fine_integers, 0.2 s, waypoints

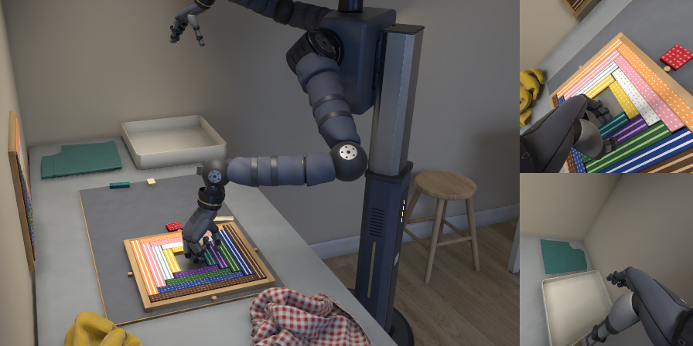R 622 4 430, 0 0 -100, 100 0 0, 96, tips 15 -12 123, 21 106 124, 4 106 125, -13 107 122, -28 104 102. L 177 574 36, -26 -27 -93, -58 -72 37, 32, tips 15 -23 124, 24 -70 126, 7 -71 126, -10 -40 66, -22 -39 60. Base. Camera -517 1609 804, 43 -81 -40, -88 -47 1
62189,403,43024,-22214,-22212,4,9600,1493,-1204,12306,2112,10564,12424,394,10632,12533,-1255,10668,12163,-2816,10435,10223,17731,57419,3607,26188,-9347,-2178,3210,1509,-2326,12388,2360,-7012,12554,671,-7060,12557,-957,-4018,6603,-2158,-3914,5951,0,0,0

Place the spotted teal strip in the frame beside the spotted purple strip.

62224,433,43007,-22214,-22210,4,9600,1492,-1200,12307,2113,10562,12425,393,10631,12533,-1256,10666,12164,-2816,10434,10224,17945,57665,4246,26169,-9346,-2183,3230,1504,-2323,12383,2313,-6978,12550,667,-7035,12550,-960,-4028,6595,-2141,-3916,5958,0,12,-5
